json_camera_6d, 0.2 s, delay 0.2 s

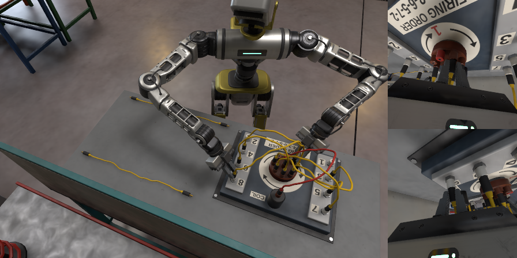R 155 178 998, 56 75 36, 61 -66 43, 15. L 418 114 1012, -42 75 51, 53 65 -54, 15. Base. Camera 1033, -5 -59 -80
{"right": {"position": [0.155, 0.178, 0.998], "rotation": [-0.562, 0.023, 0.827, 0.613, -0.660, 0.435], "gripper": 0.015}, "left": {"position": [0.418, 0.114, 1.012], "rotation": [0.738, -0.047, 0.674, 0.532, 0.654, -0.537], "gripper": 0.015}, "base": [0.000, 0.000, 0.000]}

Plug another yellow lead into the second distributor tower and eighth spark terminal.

{"right": {"position": [0.155, 0.178, 0.998], "rotation": [-0.562, 0.022, 0.827, 0.613, -0.660, 0.434], "gripper": 0.030}, "left": {"position": [0.418, 0.114, 1.012], "rotation": [0.738, -0.047, 0.673, 0.532, 0.654, -0.537], "gripper": 0.030}, "base": [0.000, 0.000, 0.000]}
